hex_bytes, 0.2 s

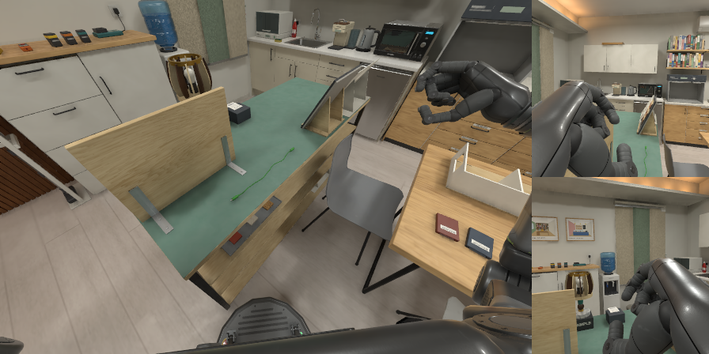R 291 153 346, -82 48 31, -7 -62 78, 15, tips 17 26 107, 17 68 108, 6 44 74, -10 40 66, -22 39 60. L -418 153 119, 82 48 32, -6 62 -78, 15, tips 17 -26 106, 17 -68 108, 6 -43 74, -10 -40 66, -22 -39 59. Base. Head -6 47. Camera 605, 0 73 68, 100 0 0

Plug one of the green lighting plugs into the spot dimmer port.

7D87AD97689180E80FD708008008008008008008008008008008008008008008007FF7FB805800800800D78800800800800800800800800800800800800800800800800800800800800
